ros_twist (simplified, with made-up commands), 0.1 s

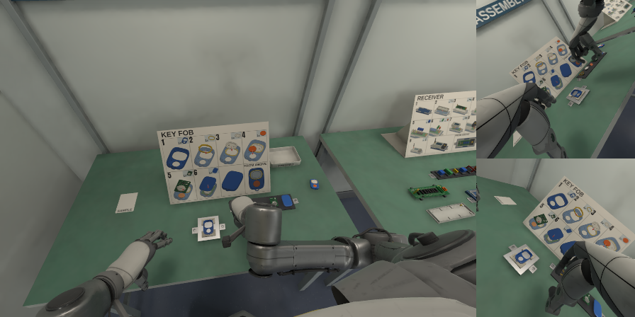R 407 -136 911, 0 0 -100, 100 0 0, 15, tips 16 29 122, 18 73 123, 7 47 80, -11 43 71. L 375 118 923, 17 -12 -98, -80 56 -21, 104, tips 9 10 133, 25 -112 135, 6 -113 135, -11 -113 131. Base. Camera 127 -26 1523, 65 -25 -72, -36 -93 0

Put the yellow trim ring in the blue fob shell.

right_twist: {linear: {x: 0.000, y: 0.000, z: 0.000}, angular: {x: 0.00, y: 0.00, z: 0.00}}
right_gripper: {position: 0.015}
right_thumb: {thumb_x: 0.000, thumb_y: 0.000, thumb_z: 0.000}
right_index: {index_x: 0.000, index_y: 0.000, index_z: 0.000}
right_middle: {middle_x: 0.000, middle_y: 0.000, middle_z: 0.000}
right_ring: {ring_x: 0.000, ring_y: 0.000, ring_z: 0.000}
left_twist: {linear: {x: 0.000, y: 0.000, z: 0.000}, angular: {x: 0.00, y: 0.00, z: 0.00}}
left_gripper: {position: 0.104}
left_thumb: {thumb_x: 0.000, thumb_y: 0.000, thumb_z: 0.000}
left_index: {index_x: 0.000, index_y: 0.000, index_z: 0.000}
left_middle: {middle_x: 0.000, middle_y: 0.000, middle_z: 0.000}
left_ring: {ring_x: 0.000, ring_y: 0.000, ring_z: 0.000}
cmd_vel: {linear: {x: 0.235, y: 0.110}, angular: {z: -0.48}}
